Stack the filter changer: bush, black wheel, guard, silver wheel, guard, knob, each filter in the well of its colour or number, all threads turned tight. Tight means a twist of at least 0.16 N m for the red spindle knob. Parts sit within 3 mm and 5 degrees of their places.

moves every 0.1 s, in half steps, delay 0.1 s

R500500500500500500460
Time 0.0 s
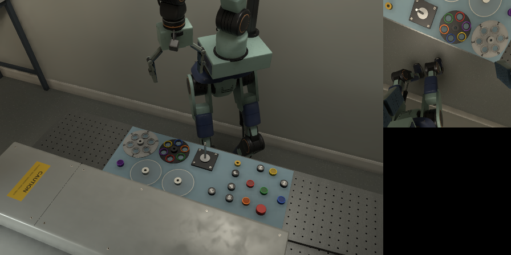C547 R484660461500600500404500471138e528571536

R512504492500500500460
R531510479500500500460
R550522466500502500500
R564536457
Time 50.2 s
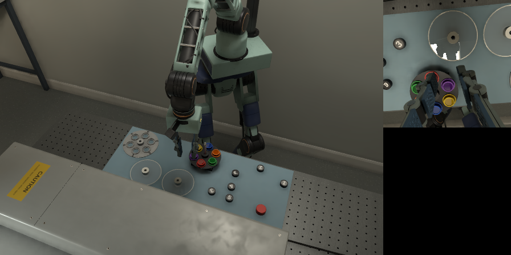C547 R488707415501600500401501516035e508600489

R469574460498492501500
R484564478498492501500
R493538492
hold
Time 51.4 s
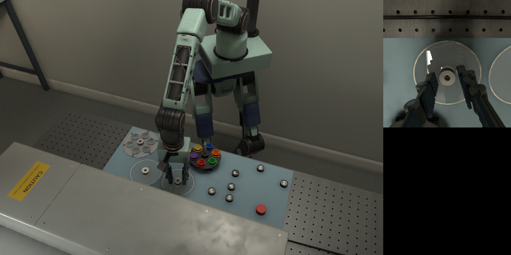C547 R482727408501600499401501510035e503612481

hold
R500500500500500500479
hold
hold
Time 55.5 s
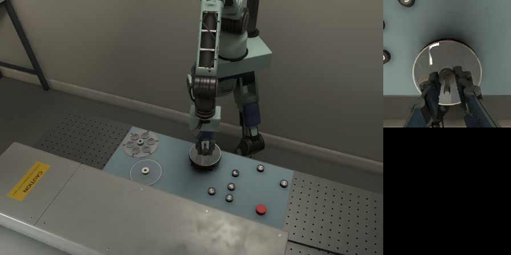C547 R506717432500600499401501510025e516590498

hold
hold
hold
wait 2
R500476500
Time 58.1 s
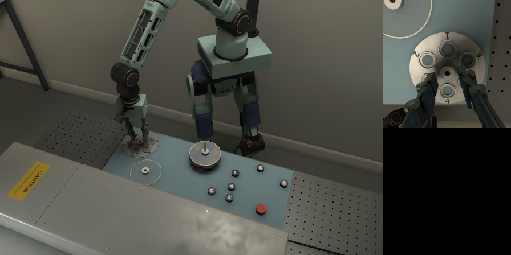C547 R445721452501600499401501510034e489598506

R500498500
R500502500
R500512500
R501522502
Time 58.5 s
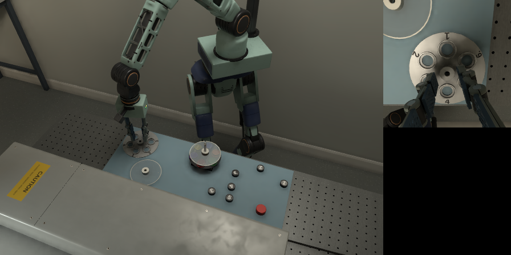C547 R445722452500600499401500510034e490597506

R501524502
R500518500
R500510500
hold
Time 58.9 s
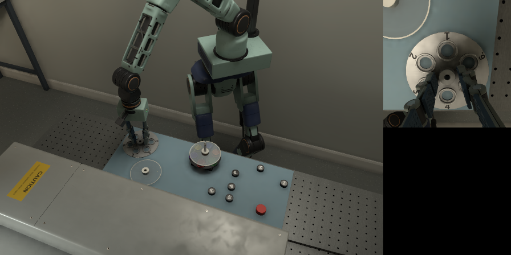C547 R445726453500600499401500510034e488600504

hold
R500500500500500500479
hold
hold
hold
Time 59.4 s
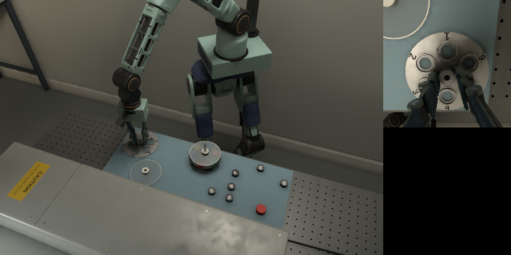C547 R445726453500600500401500510025e488600504

hold
hold
hold
hold
R506478498500502500500
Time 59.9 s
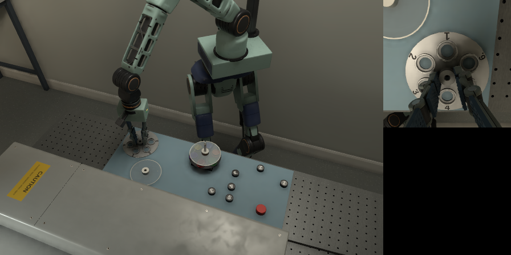C547 R445726453500600500401500510025e488600504

R515454495500506500500
R536438488500510500500e531464517
R559436480500512500500
R574440475500510500500
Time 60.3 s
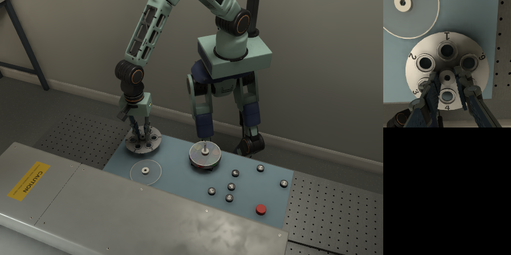C547 R450717451500600499401500516025e492595506

R581448472500510500500
R583456471499512498500
R583460471501512497500
R587464470501512497500
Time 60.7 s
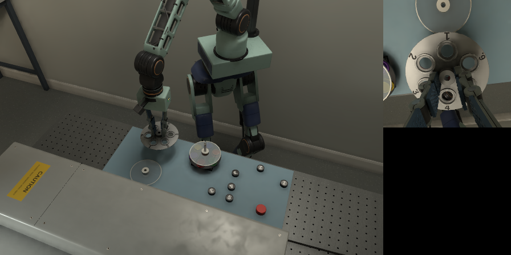C547 R468706445500600499403500524025e504587508

R589466470500512500500
R589470470500510500500
R589476470500510500500
R591484469499512498500
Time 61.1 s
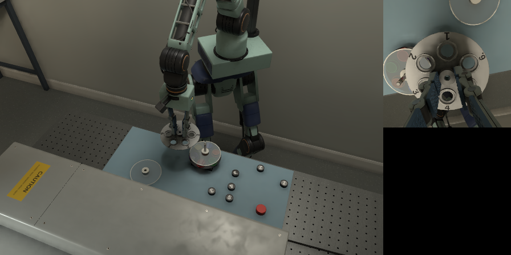C547 R489698437500600499406500533025e516583508

R589490470499512498500
R572504475499508498500
R551516482500506500500
R525516492
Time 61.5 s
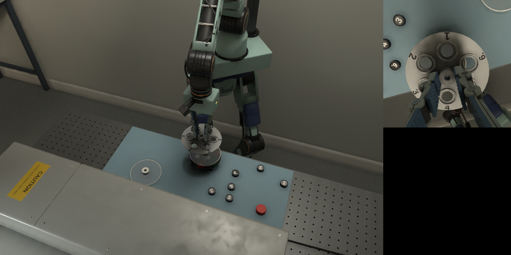C547 R505699432500600499408500540025e522583506

hold
hold
hold
R500506500
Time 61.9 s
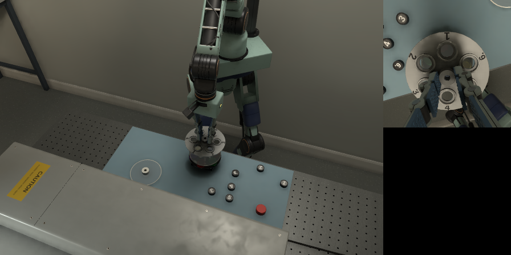C547 R506700432500600499408501540025e522583505

R500516500
R500520500500492500500
R499518498500482500500
R500516500500476500500
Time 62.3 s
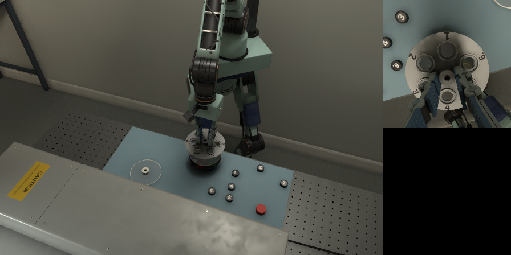C547 R506704432500600499406500534025e521584503

R500518500500476500500
R500518500500476500500
R500520500500476500500
R500524500500482500500
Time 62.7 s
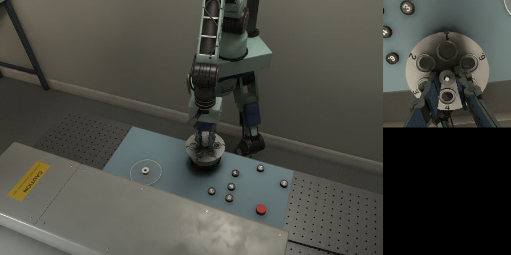C547 R506708431500600499401501516025e519586502

R500526500500488500500
R500520500
R500512500500498500510
R500506500500500500509
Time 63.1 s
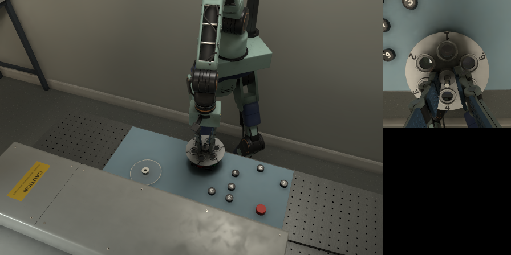C547 R506712432501600499401501511025e518587500

hold
hold
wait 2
R501484489
R499472473
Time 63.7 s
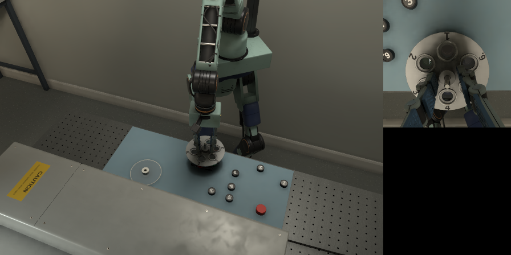C547 R506712431501600500401501511034e518588500

R502478444
R508496417
R516510406
R526516409e499556441
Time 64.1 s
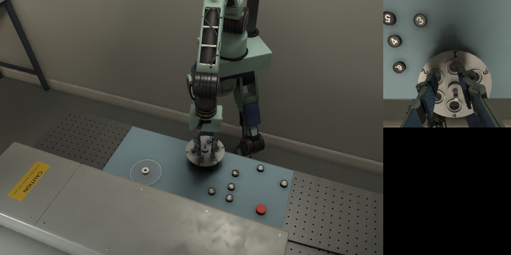C547 R507709420501600500401501511034e518592494

R537520416
R545526421
R554532429498498501500
R557536438
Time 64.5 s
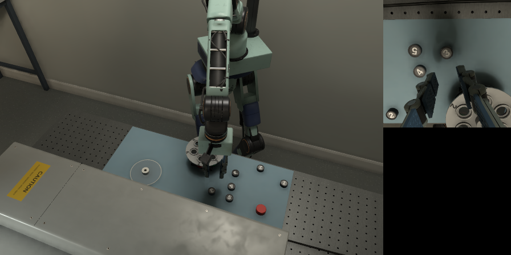C547 R516714400501600500401501511034e521608478

R548540454
R535540471
R517524488
hold
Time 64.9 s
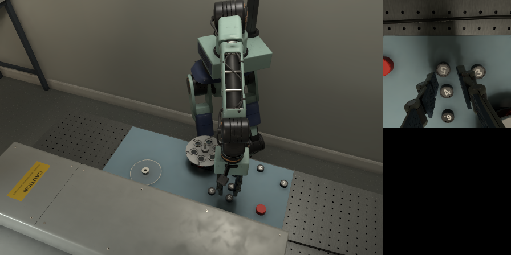C547 R525722391500600500401500510034e525617472

R499498498
hold
hold
R500518500
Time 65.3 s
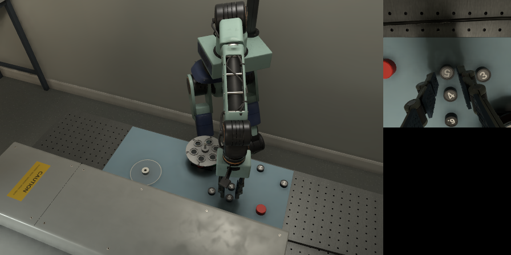C547 R525722391500600499401500510034e525617472

R500534500499500498480
R500530500
hold
hold
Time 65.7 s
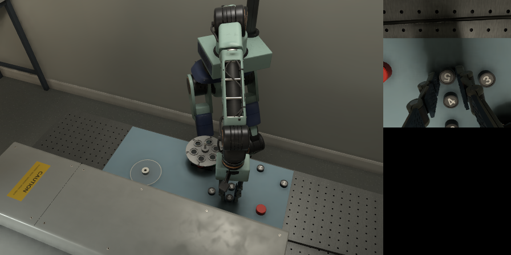C547 R525727391501600499401501510026e525619471

hold
hold
hold
hold
R496476508
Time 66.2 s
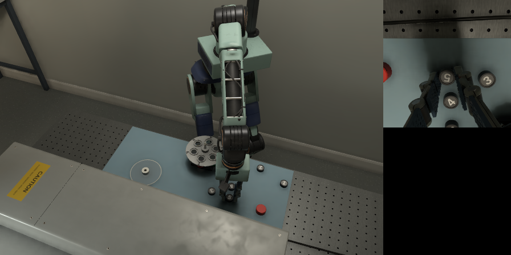C547 R525727391501600499401501510024e525619471

R491450518
R480430541
R470426561
R462428574
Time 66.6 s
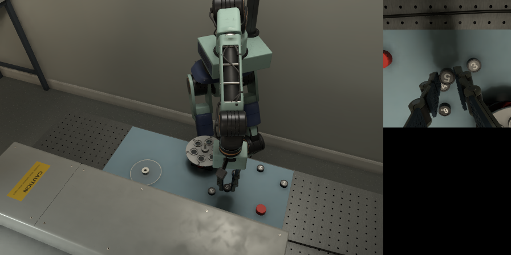C547 R521714399501600498401501510024e523606479

R458436580
R455444585503500501500
R455450590
R453460592
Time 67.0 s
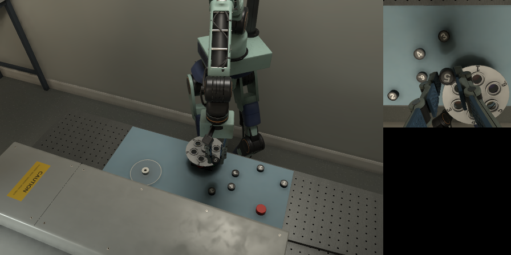C547 R513703414501600498401501510024e521594491

R451474593
R451502591
R457530584
R472550554
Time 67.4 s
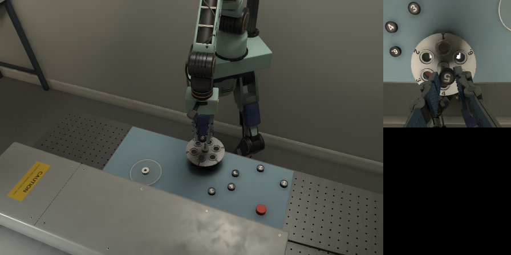C547 R502701436501600498401501510024e519582508

R486556526
R494538508
R499514503
hold
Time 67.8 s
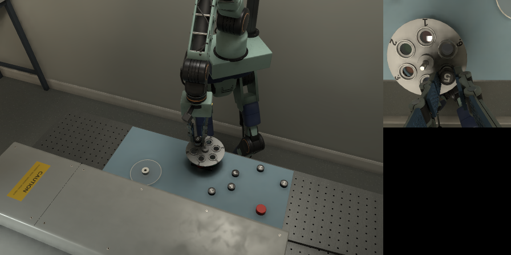C547 R500709439501600499401501510024e517584506

hold
R500508500
R500516500
R500520500
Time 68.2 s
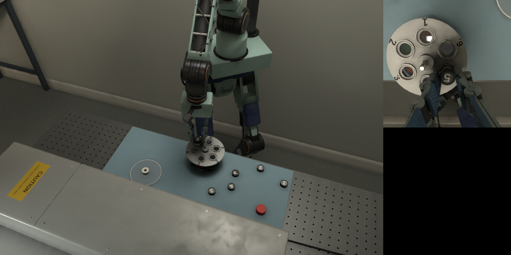C547 R500710439501600499401501510024e517584506

R500516500500500500510
hold
R500502500
hold
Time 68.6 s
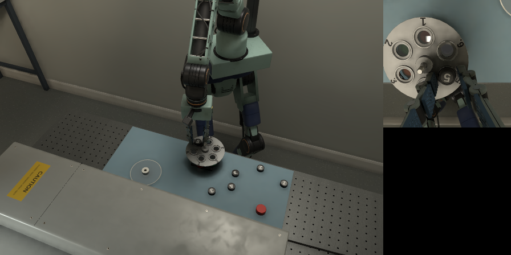C547 R500713439501600499401501510035e516585504

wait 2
R506474500500504500500
R518450496500508500500
R547442490500510500500
R576450480500512500500
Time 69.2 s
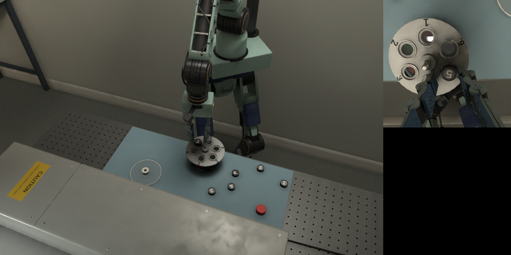C547 R501707439501600499401501513035e518583507

R591470464500514500500e530498494
R593494449502514499500
R582520436502512499500
R569540430500512500500
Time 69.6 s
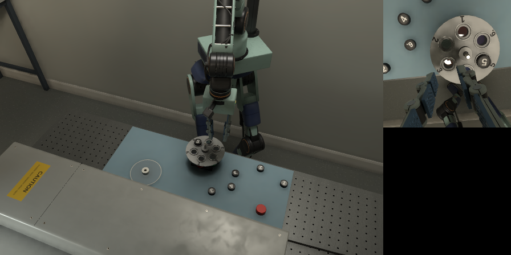C547 R519701432500600499403501523035e525582506

R551562432497514499500
R534578440497512499500
R517578463499510498500
R506568481498508501500
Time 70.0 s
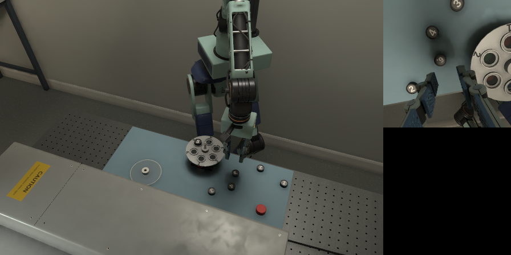C547 R531713418500600500405500532035e529593490

R500538494
R500512500497502499500
hold
hold
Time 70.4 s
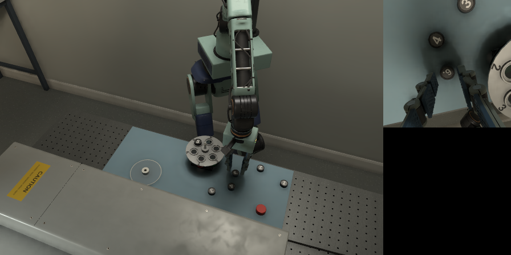C547 R532722416500600499407501536035e529598485

R499518498
R499534498500500500479
R500528500
R500510500
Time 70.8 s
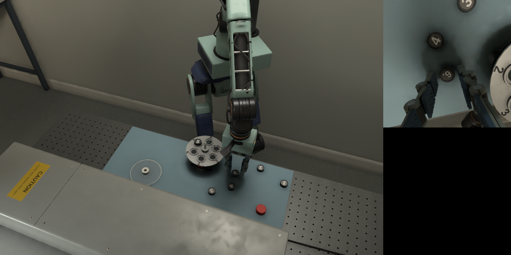C547 R532727415501600499407501536032e529600483

hold
hold
hold
hold
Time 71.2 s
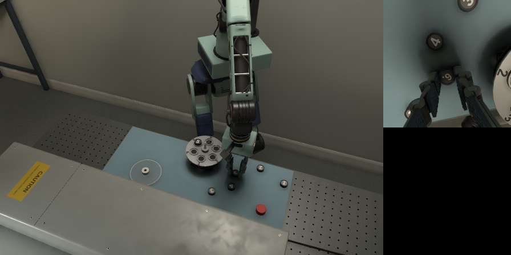C547 R532727415501600499407501536024e529600483

hold
R498476501500504500500
R493450498500510500500
R480428496500514500500
R463420496500516500500
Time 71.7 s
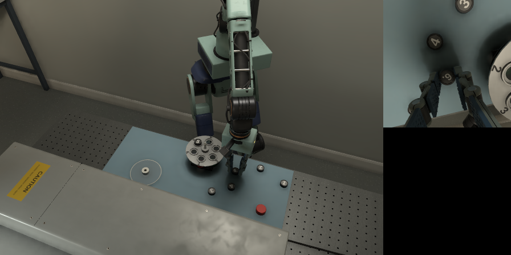C547 R531720415501600499408501540024e529596487

R441430499502518499500
R423446503502518499500
R412466515500518500500
R409482529501518502500
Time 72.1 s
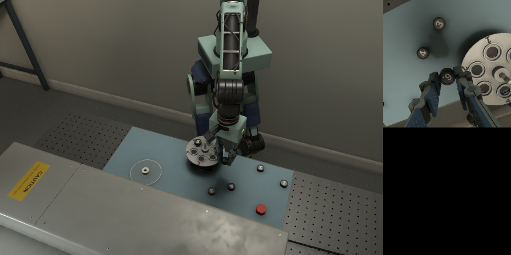C547 R517706415501600499414501552024e525592493

R414498546501518502500
R426512555500516500500
R442520554500514500500
R461520545503512501500e481492517
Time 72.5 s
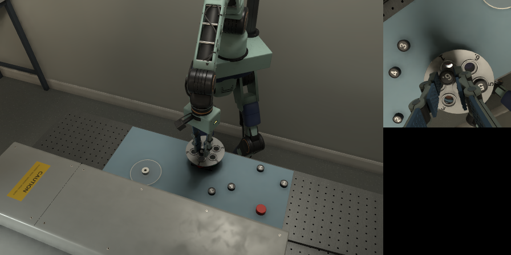C547 R501706424500600499421501561024e520589497

R481512524503506501500e488496508
hold
R500502500500500500500
R502502499
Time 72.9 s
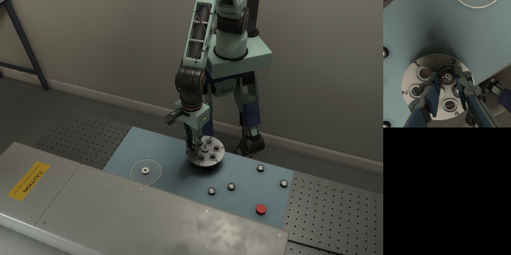C547 R496708430500600499424501565024e518588499

hold
hold
R500508500
R501516502
